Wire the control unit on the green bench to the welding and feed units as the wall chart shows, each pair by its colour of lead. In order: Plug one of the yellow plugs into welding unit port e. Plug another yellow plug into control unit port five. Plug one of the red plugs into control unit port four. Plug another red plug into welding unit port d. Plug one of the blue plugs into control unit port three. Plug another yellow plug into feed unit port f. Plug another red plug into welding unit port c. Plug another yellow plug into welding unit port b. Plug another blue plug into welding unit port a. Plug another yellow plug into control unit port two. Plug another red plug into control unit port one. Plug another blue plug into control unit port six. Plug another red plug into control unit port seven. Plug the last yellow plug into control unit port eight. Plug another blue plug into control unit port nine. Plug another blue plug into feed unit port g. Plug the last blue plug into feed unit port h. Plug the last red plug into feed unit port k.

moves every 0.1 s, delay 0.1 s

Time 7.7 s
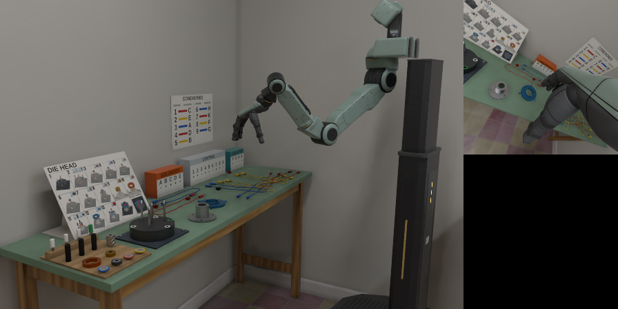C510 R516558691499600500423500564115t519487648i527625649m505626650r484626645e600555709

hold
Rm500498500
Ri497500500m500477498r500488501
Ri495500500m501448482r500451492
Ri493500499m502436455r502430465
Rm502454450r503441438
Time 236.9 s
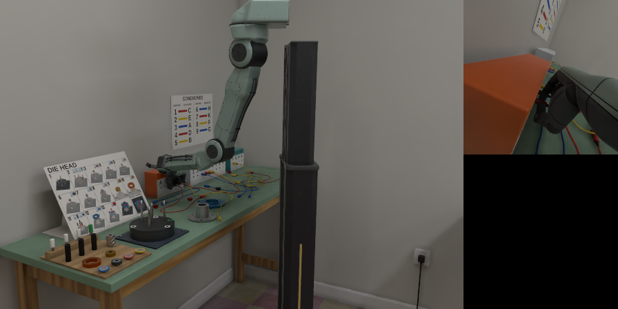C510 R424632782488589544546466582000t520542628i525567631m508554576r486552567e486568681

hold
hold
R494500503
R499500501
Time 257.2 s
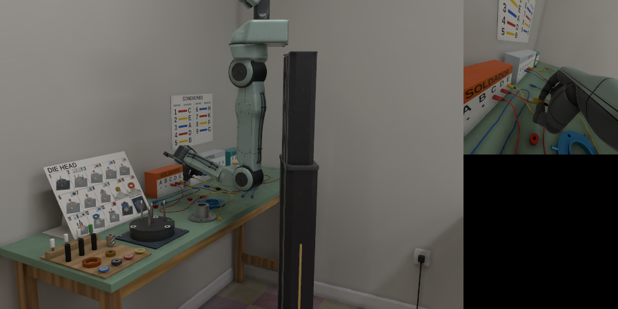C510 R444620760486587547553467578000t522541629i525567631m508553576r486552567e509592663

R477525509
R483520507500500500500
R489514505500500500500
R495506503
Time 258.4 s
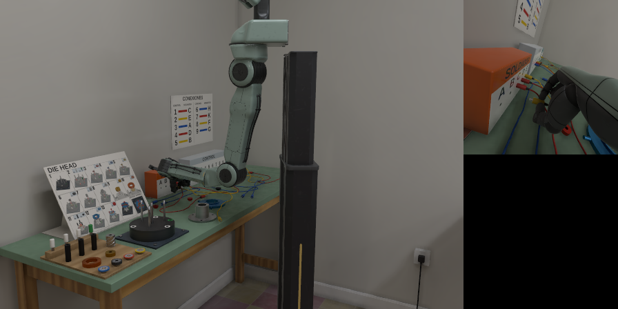C510 R430632767489587547555466576000t522541629i525567631m508553576r486552567e497590670

R481501511501501501500
R485500508
R490499505
R494499504
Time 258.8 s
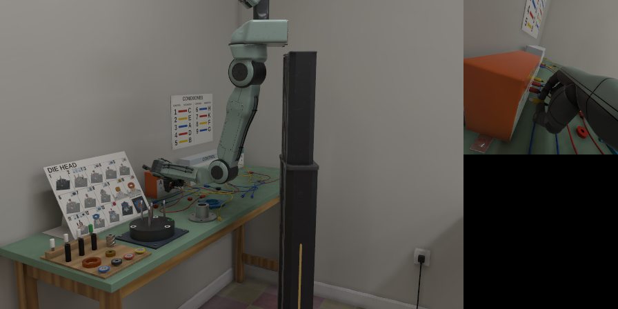C510 R423633770489587548556466575000t522541629i525567631m508553576r486552567e490588674

R496500503
hold
hold
hold
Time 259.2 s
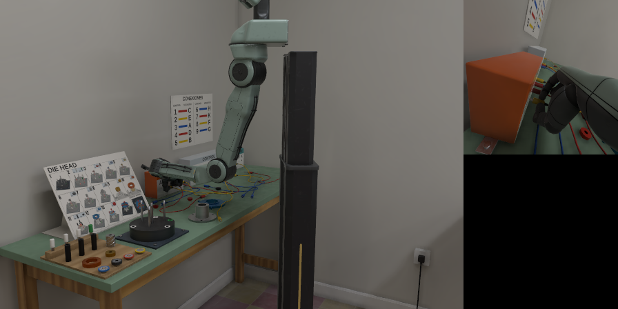C510 R422633771488587548556466575000t522541629i525567631m508553576r486552567e489588675

Rt501512495i501489494r500499501
Rt503520489i503482488m500500501r500499502
R498500501t504526485i505476484r500499501
R497499502i505476483
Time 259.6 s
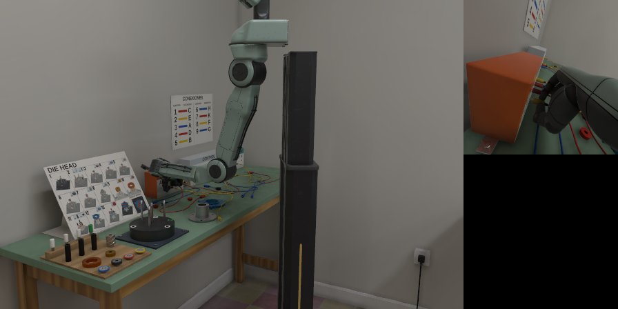C510 R422633771488587548556466575000t522542628i525567631m508553577r486551568e488588675

R497499502m500501499r500500499
Rt504526484i505476482
Rr500501499
hold
R498499502
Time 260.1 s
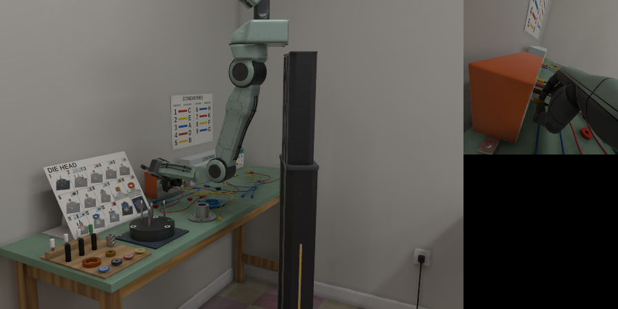C510 R422633771488587548556466575000t522542629i525567631m508554576r486552567e488587675

R496499502
R493499503
R491498504
R490498505
R488498506
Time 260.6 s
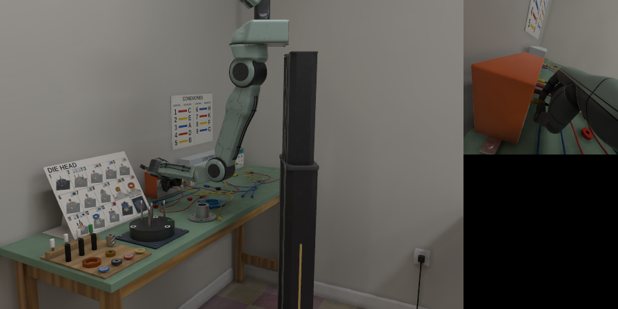C510 R421632772489587548556466575000t521542628i525567631m508554576r486552567e486587676

R487499506
R489499505
hold
R492499504
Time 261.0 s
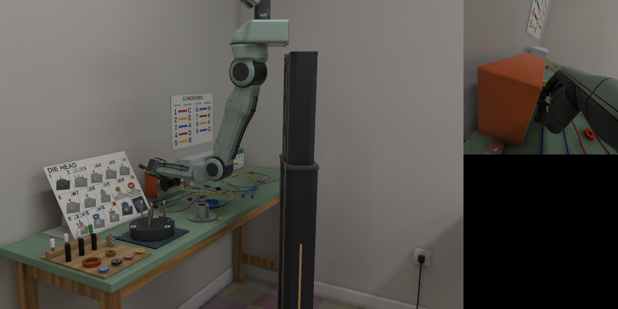C510 R419632773489587548557466575000t519543628i525567631m508554576r486552567e485586677

R492499504500499500500
hold
hold
R495499502
R499500501
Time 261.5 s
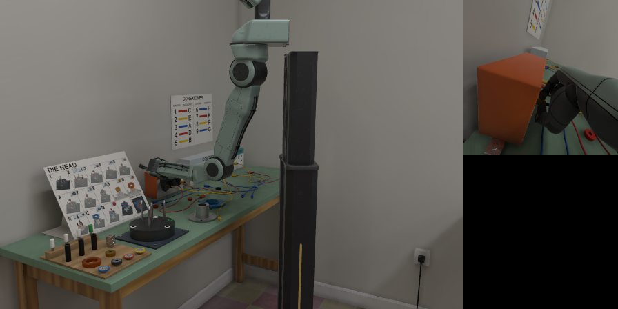C510 R419632773488587548556466575000t519543628i525567631m508554576r486552567e486586676

R501500500
R503500499
hold
R502500499t505524486i505478484
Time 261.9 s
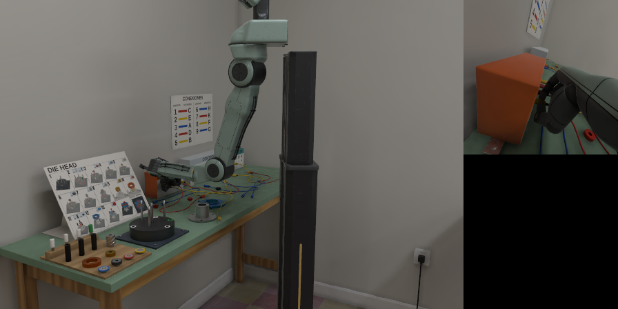C510 R420632772488587548556466576000t521542629i525567631m508554576r486552567e487587676

Rt505526484i505476482
hold
hold
R501500499
R500500500t504523487i504479486
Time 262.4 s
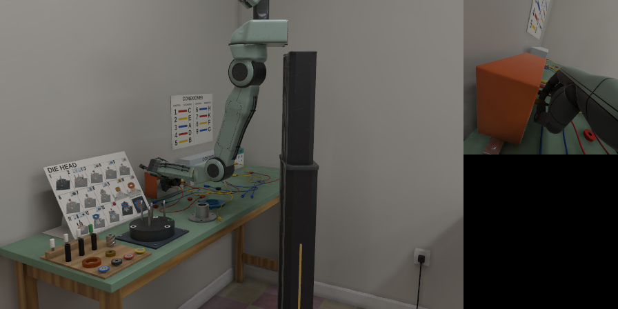C510 R420632772488587548556466576000t521542629i525567631m508554576r486552567e487587676

Rt502510495i502490495
Rt500499500i500499500
Ri499500500
Rt500499500i499501500
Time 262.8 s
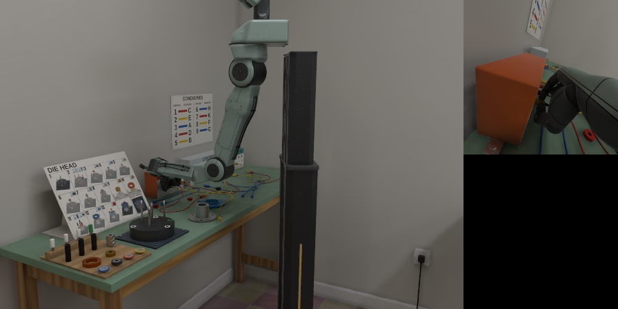C510 R420632773488587548556466576001t520540629i525568632m508554576r486552567e486587676

Ri500501500
Rt500498500i500502500
Rt501494500i500507499m500499503r500499502
Rt502492501i499510499m500498508r500497507
Rt502496500i499507499m500498509r500497508
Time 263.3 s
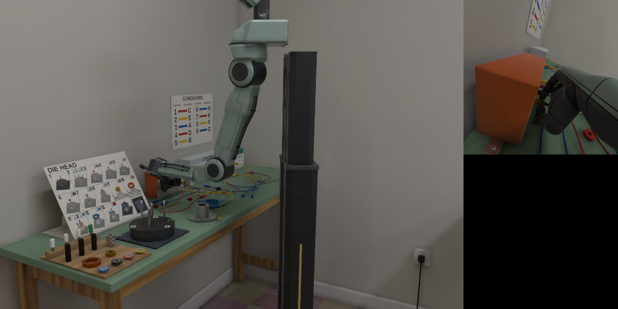C510 R420632772488587548556466576010t521535629i524575631m508553579r486550570e486587676

Rt501501500i499502500m500499508r500498508
R505491497i500499500m500500506r500499506
R512480493t500502500
R517476490i500499500
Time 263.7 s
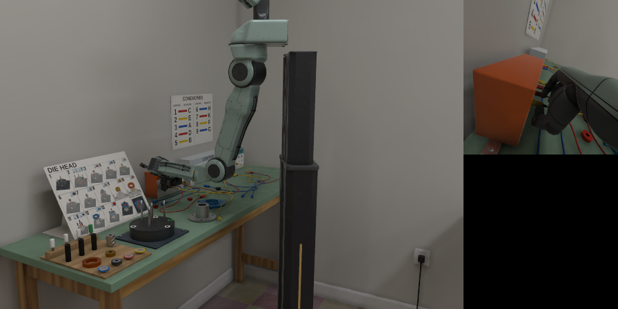C510 R422628771488587548556466576010t522536629i524577631m508552588r486548579e489588674

R518478490m500500501
R513486493r500500501
hold
hold
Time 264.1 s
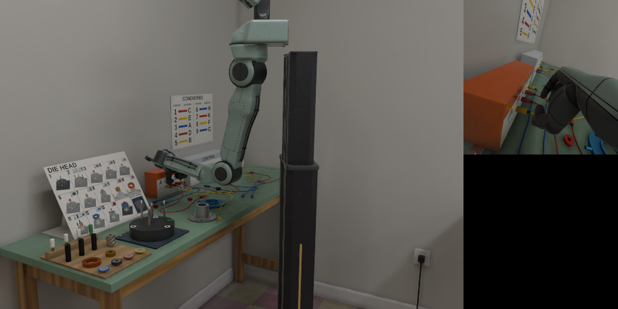C510 R428622768488587548556466576009t522536629i523576631m508552589r486548580e494589671

hold
hold
R510500509t500499500i500501500
R520500519499500501500
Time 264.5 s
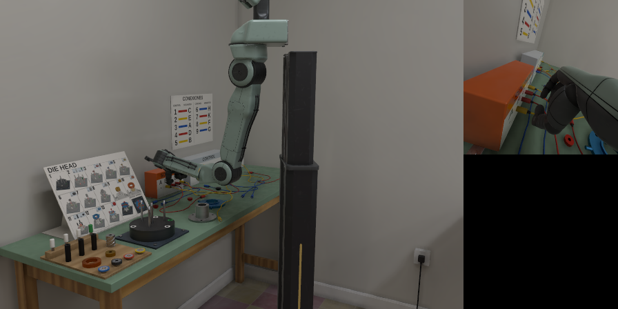C510 R429622770488587548556466575009t522536629i523576631m508552589r486548580e495589672

R528501527496500502500
R534501533494501503500
R537501536493501504500
R538501536492501505500
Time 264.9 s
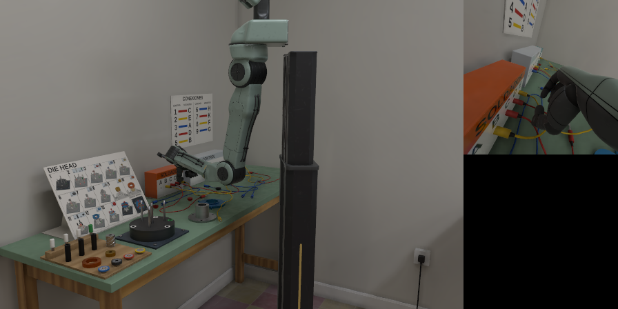C510 R443623783485590540558475578010t522535629i523577631m508552589r486548580e499590675

R538500536492501506500
R538501536491501505500
R537503536491502505500
R536504536492502505500
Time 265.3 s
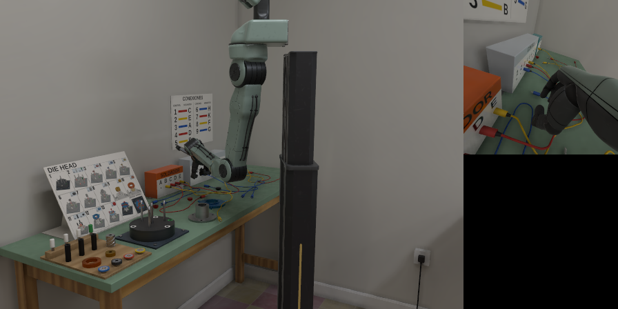C510 R459624799477593528560491579010t522535629i523577631m508552589r486548580e500588683

R533506532494501504500
R528509526496500502500
R519514517498501501500
R510517509
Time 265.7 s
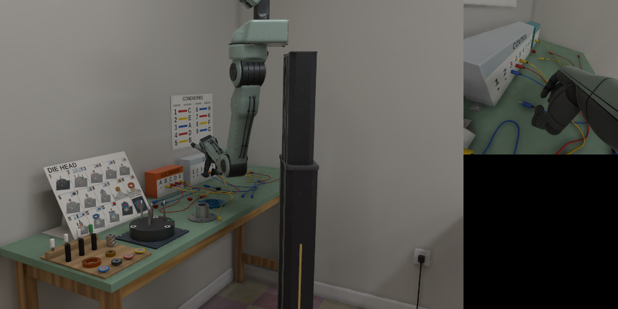C510 R471628810473594521561500579010t522535629i523577631m508552589r486548580e502586692

R503512502
R500504500
hold
R500500500500500500500
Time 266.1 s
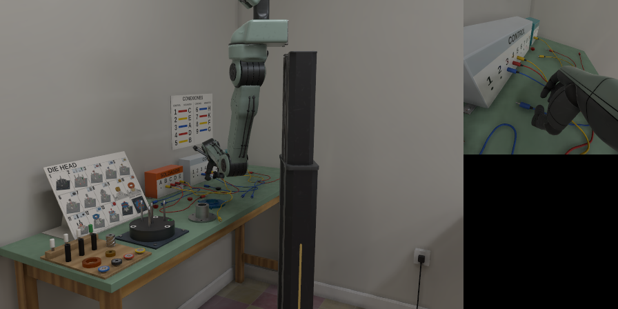C510 R472631811473594521562500579010t522535629i523577631m508552589r486548580e502586692

hold
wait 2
R499500501500499500500
hold
R500499501500499500500
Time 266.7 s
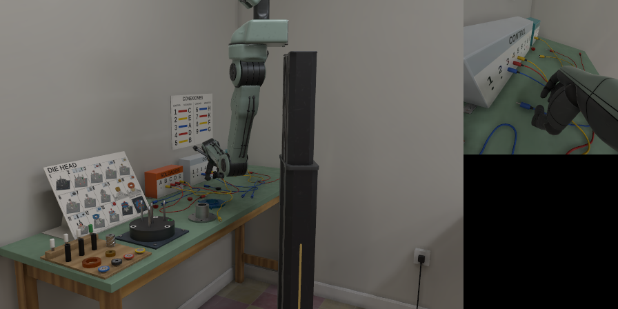C510 R472631811473594521561500579010t522535629i523577631m508552589r486548580e502586692

hold
hold
R500500500
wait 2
R493507505
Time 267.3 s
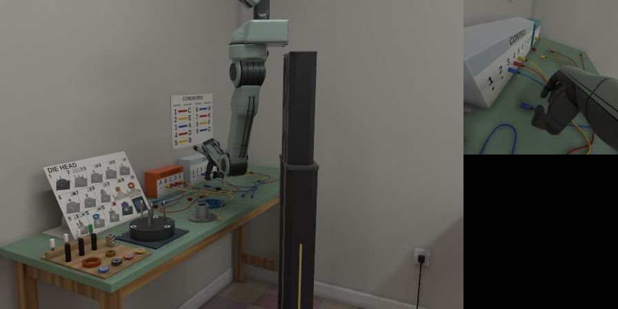C510 R472631812473594521560500580010t522535629i523577631m508552589r486548580e502586693

R486515510
R485520511
R488522508
R494519504
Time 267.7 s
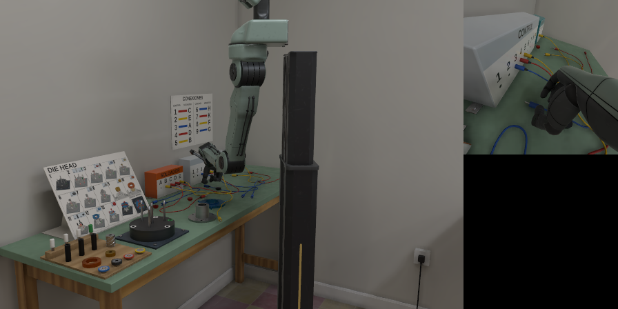C510 R466640816473594521560500580010t522535629i523577631m508552589r486548580e499583698

R499515501
R500507500
R500502500
hold
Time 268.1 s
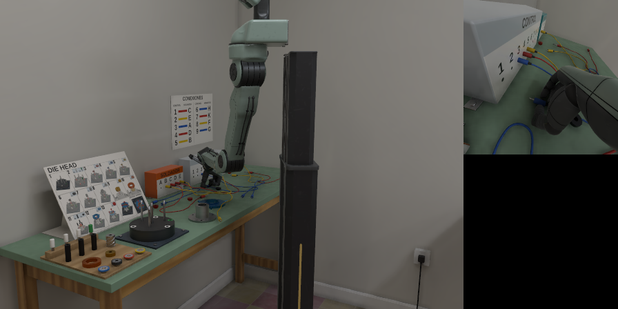C510 R466644816473594521560500580010t522535629i523577631m508552589r486548580e498583698

hold
Rt500504500i500496500
Rt500505500i501495500
Ri501495500
Ri501495500
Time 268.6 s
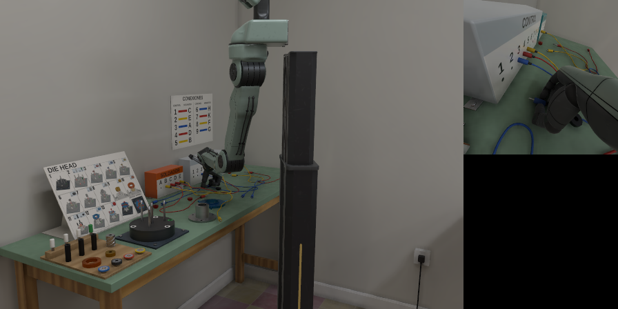C510 R466644816473594521560500580004t522540629i524573631m508552589r486548580e498583698

Ri500495500
Rt500501500i500495500
Rt500499499i500499499
Rt501503498i501496497m500500497r500501497
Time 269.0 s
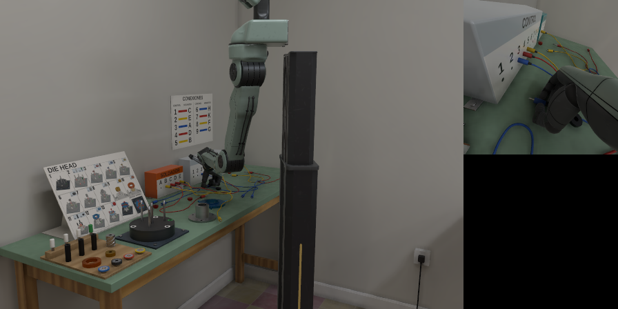C510 R466644816473594521560500580002t522540629i524569631m508552589r486548580e498583698

Rt501507496i502494495m500500496r500500496
hold
Rt501508497i501493497m500500496r500500497
Rt500505499i500495499m500500496r500500497
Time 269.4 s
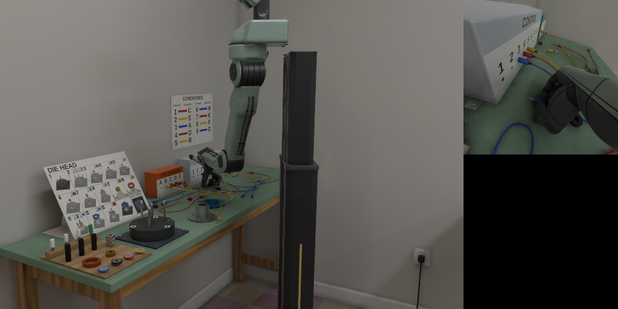C510 R466644816473594521560500580000t523541627i525568629m508552585r486548576e498583698

Rt500503500i500497500m500500496r500500497
Rm500500496r500501497
Rm500500496r500501497
R502493499r500501497
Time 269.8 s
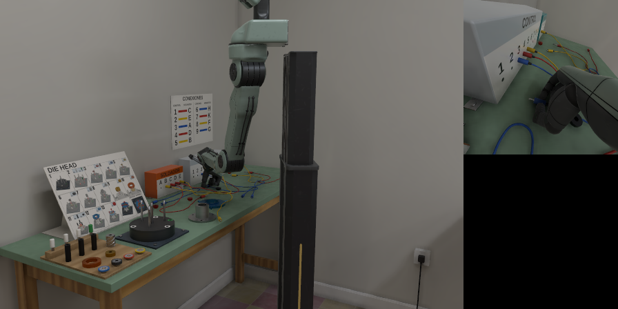C510 R466644816473594521560500580001t522541628i525568631m508552579r486549572e498583698

R505481497m500501498r500501497
R509469494
R513459491501500499500t501505498i501495498m500501499r500502498
R516454489502500498500t501506498i501494498m500501499
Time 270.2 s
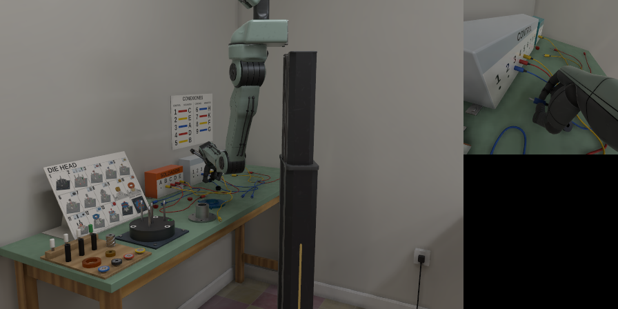C510 R469631814473594522561499580001t522541628i525568631m508553577r486551569e501585695

R517454488503499498500t501507497i501494497
R516455485503499497500i501493497
R513455479503500497500t501508497i501492496m500500499
R506460471503500497500t501509496i501491495
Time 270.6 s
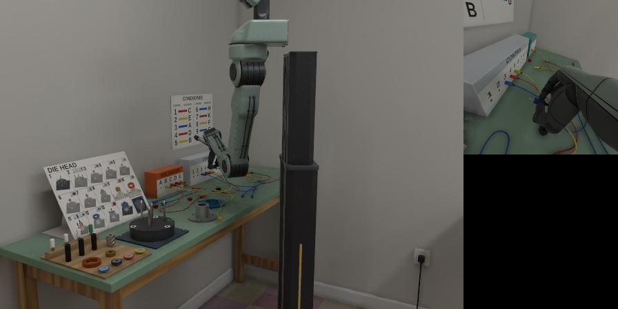C510 R476610807476593527560492580001t522541628i525568631m508554576r486552568e503587689

R497469463503499497500
R487478457504499497500
R481487454504499497500
R476494454504499497500
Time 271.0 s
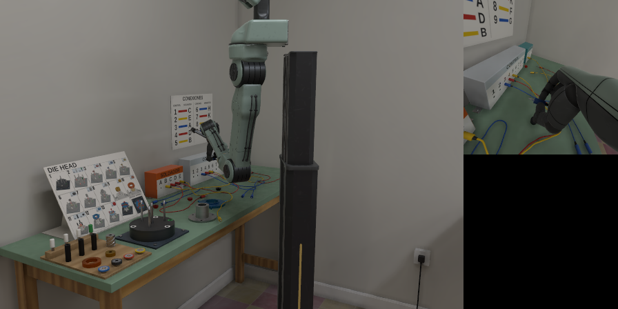C510 R472600789480593532559485580000t522541628i525567631m508554576r486552568e506590676

R472500455504499497500
R470505457504500497500
R468510458503500497500
R466513461503499497500
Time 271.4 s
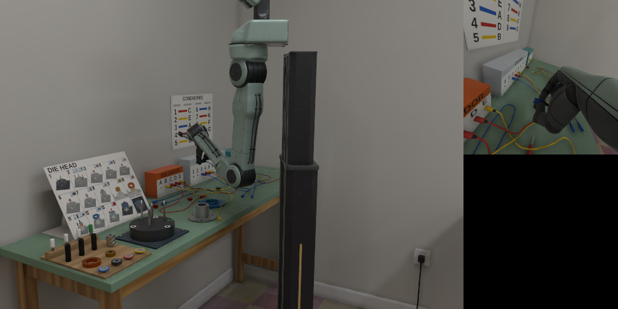C510 R460601770485591538558477578000t522541628i525567631m508554576r486552568e509592665

R465518464504499497500
R464523468503499498500
R464528472503499498500
R466533480503499498500
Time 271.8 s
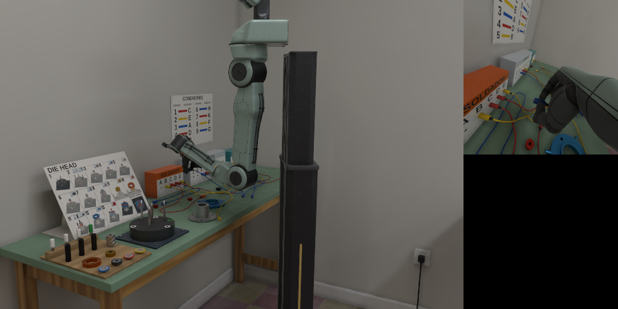C510 R445610757488589544556469577000t522541628i525567631m508554576r486552568e509592663

R470537488502499498500
R474536496501499499500
R478531501501499500500
R483525504500499500500
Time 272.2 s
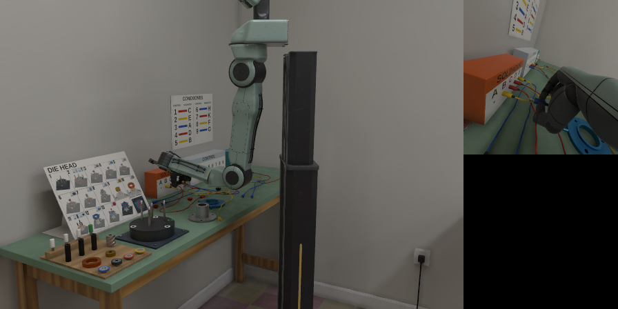C510 R433626754490588547555465576000t522541628i525567631m508554576r486552568e503591665

R486519505
R491512504
hold
R500501500t501507497i501493497r500500499
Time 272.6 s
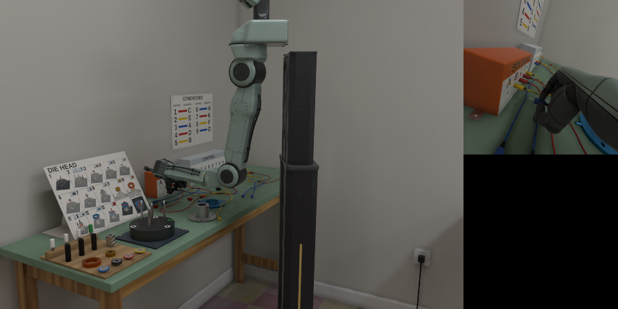C510 R429631756490588547554466577000t522541628i525567631m508554576r486552568e499591667

Rt501505498i501496498
Rt501504498
Ri501496498m500500501r500500501
hold
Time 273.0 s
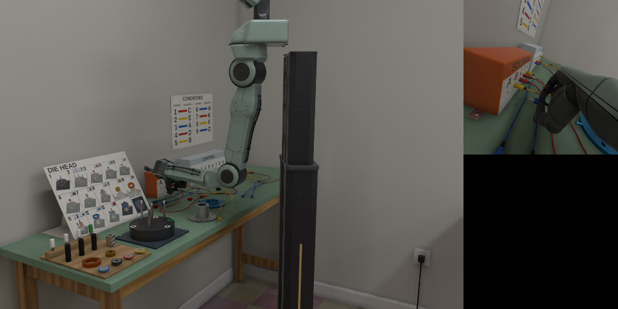C510 R429632756489588547554466577001t522541628i525568631m508554576r486552567e500591667

hold
R491501505
R482503510500500499500
R479502512
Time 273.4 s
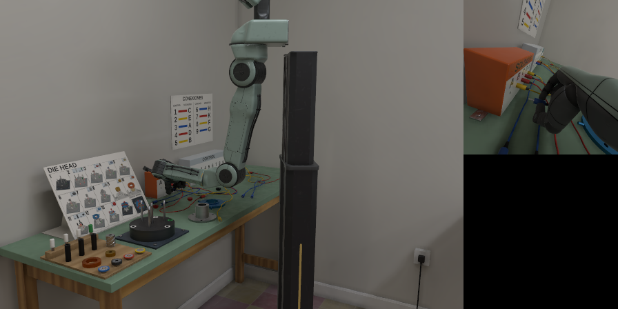C510 R425632758490588547554466577001t522541628i525568631m508554577r486552568e495590669

R481501511
R485500508i501495497
R490499505m500500499r500500499
R494499504
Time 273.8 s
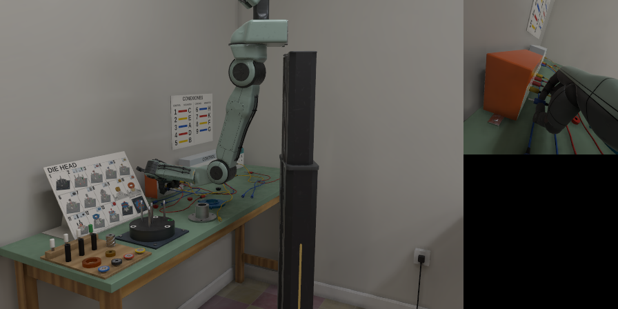C510 R418633762490588547554465577001t522541628i525568631m508554576r486552568e488588672

R496500503t501505498
R497500501
hold
hold
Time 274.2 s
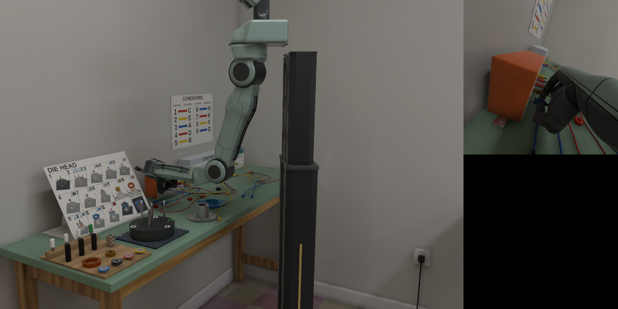C510 R417633763490588547554465577001t522541628i525568631m508554576r486552567e487587673

hold
Rt502509497i501492496m500500501r500499501
R498500501t502514494i502487493m500500502
R497500502t502515493i502486492m500500501r500500501
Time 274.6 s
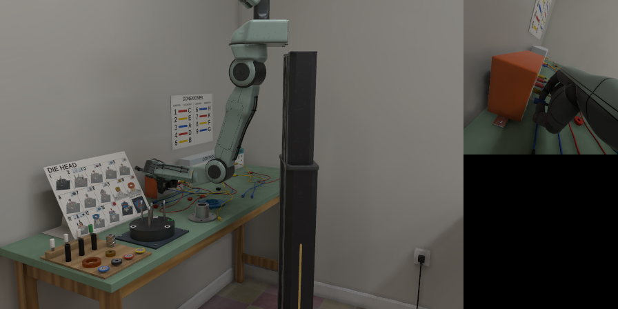C510 R417633763490588546554465577000t523542628i525567631m508554577r486551568e487587673

R497499502i503485492
Rt503518491i503483490m500500499r500501500
Rt504520489i504481488
Rt504522487i504479486r500500499
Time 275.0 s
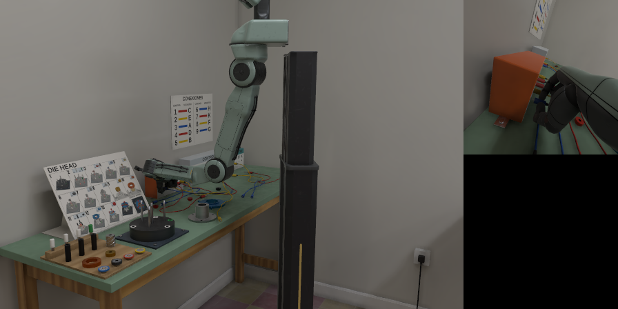C510 R417632763490588547554465577000t522542629i526567631m508554576r486552568e486587673

Rt505526484i504476482
R496500502i505476483
R493499504
R491498505
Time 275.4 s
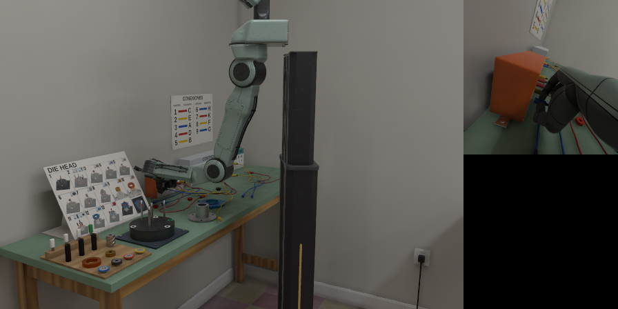C510 R415633763490588546554465577000t522542628i525567631m508554576r486552567e485587674

R490498505
R488498506
R486499507
hold
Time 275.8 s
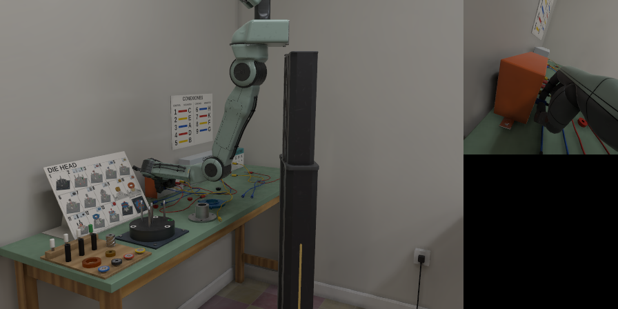C510 R414632764491588546554465577000t520543628i524568631m508554576r486552567e483586675

Rt506525485
hold
hold
R495499503
